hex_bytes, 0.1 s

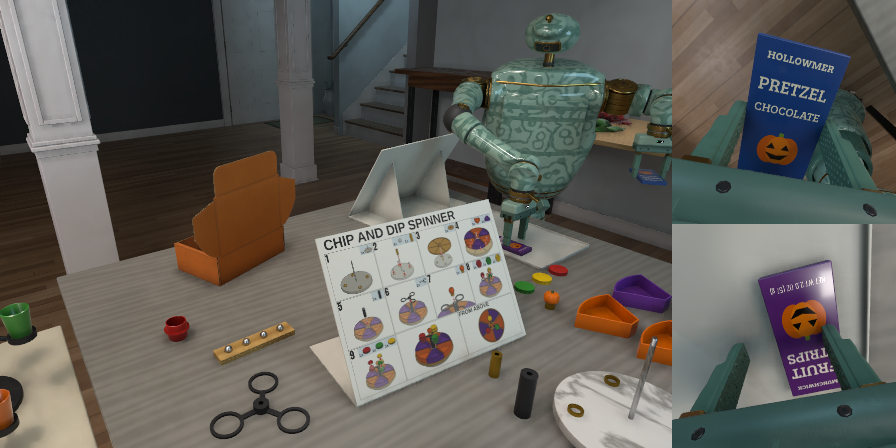R 527 590 1278, -1 100 -1, -79 -1 -61, 66. L 951 429 1387, -1 100 0, -96 -1 27, 64. Base. Camera 617, 0 39 92, 100 1 0

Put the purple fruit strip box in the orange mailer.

7FF8467D28018097F166C8008008008008008007FA800800800
